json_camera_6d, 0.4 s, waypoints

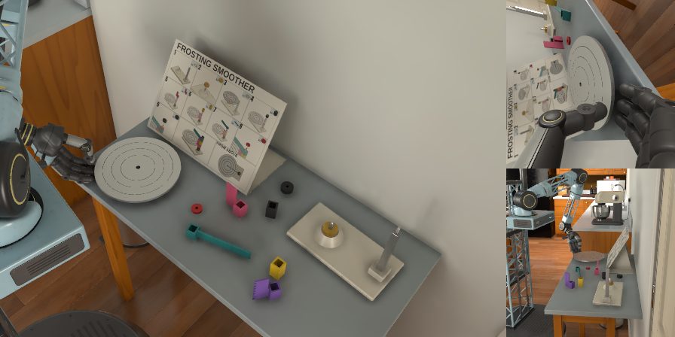R -454 -27 1528, 83 34 45, -56 56 61, 19, tips 0 13 159, 30 56 178, 0 56 178, -30 56 178. Base. Camera 2026, 6 -65 -76
{"arm": {"position": [-0.454, -0.027, 1.528], "rotation": [0.041, 0.754, -0.656, -0.561, 0.560, 0.610], "gripper": 0.019, "thumb": [0.000, 0.013, 0.159], "index": [0.030, 0.056, 0.178], "middle": [0.000, 0.056, 0.178], "ring": [-0.030, 0.056, 0.178]}, "base": [0.000, 0.000, 0.000]}

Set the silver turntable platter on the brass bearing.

{"arm": {"position": [-0.437, -0.026, 1.533], "rotation": [0.042, 0.759, -0.650, -0.541, 0.564, 0.624], "gripper": 0.022, "thumb": [0.000, 0.013, 0.159], "index": [0.030, 0.058, 0.179], "middle": [0.000, 0.058, 0.178], "ring": [-0.030, 0.061, 0.178]}, "base": [0.000, 0.000, 0.000]}
